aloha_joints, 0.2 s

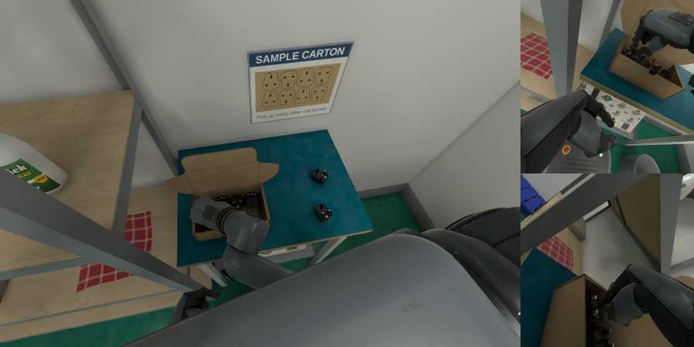R joints -18 13 -50 114 -26 -35 -2, 414 30 879, 50 -2 -87, 56 77 31, 0, tips 16 36 124, 24 50 125, 6 44 67, -13 42 59. L joints -58 27 -33 131 22 -29 52, 189 68 819, -6 -83 -55, -85 -24 47, 4, tips 17 -32 123, 25 -61 125, 6 -44 75, -13 -40 67. Torso joints 750. Base. Head -21 57. Camera 115 -25 1491, 51 -19 -84, -35 -94 0
[-1.016, 0.478, -0.582, 2.288, 0.383, -0.509, 0.901, 0.04, 0.017, -0.032, 0.123, 0.025, -0.061, 0.125, 0.006, -0.044, 0.075, -0.013, -0.040, 0.067, -0.323, 0.220, -0.873, 1.986, -0.461, -0.615, -0.039, 0.00, 0.016, 0.036, 0.124, 0.024, 0.050, 0.125, 0.006, 0.044, 0.067, -0.013, 0.042, 0.059, 0.750, 0.000, 0.000, 0.000, -0.362, 0.999]

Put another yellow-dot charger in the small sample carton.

[-1.016, 0.479, -0.582, 2.288, 0.385, -0.508, 0.901, 0.05, 0.017, -0.031, 0.124, 0.025, -0.061, 0.125, 0.006, -0.044, 0.075, -0.013, -0.040, 0.067, -0.330, 0.211, -0.863, 1.944, -0.476, -0.573, -0.029, 0.00, 0.018, 0.044, 0.122, 0.024, 0.048, 0.123, 0.006, 0.044, 0.067, -0.013, 0.042, 0.059, 0.750, 0.000, 0.000, 0.000, -0.360, 0.998]
